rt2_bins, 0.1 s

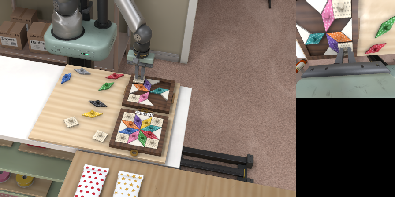R 301 412 63, 0 -1 -100, 0 -100 1, 13. Camera 1719 621 1265, -73 -8 -68, -17 98 7

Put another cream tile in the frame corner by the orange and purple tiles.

0 128 128 125 128 128 128 255
